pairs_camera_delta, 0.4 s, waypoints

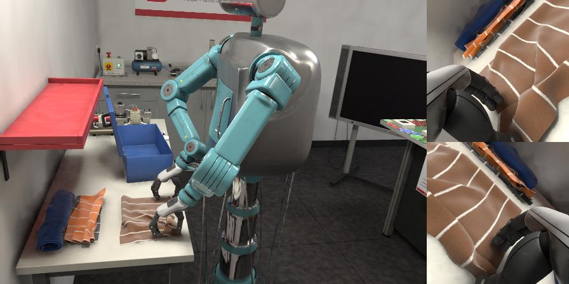R -183 213 1450, -8 93 37, -98 0 -20, 49, tips 15 14 124, 21 79 126, 4 79 125. L -154 300 1240, -7 93 37, 98 0 19, 49, tips 15 -14 124, 21 -79 125, 4 -78 125. Base. Camera 768, 6 -93 -37

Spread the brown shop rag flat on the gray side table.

R: position x=-1 y=-1 z=+2 grip=+1 thumb thumb_x=+0 thumb_y=+0 thumb_z=+0 index index_x=+0 index_y=+1 index_z=+0 middle middle_x=+0 middle_y=+0 middle_z=-1 | L: position x=+0 y=+1 z=-2 grip=+1 thumb thumb_x=+1 thumb_y=+0 thumb_z=+1 index index_x=+0 index_y=+0 index_z=+0 middle middle_x=+0 middle_y=-1 middle_z=+0
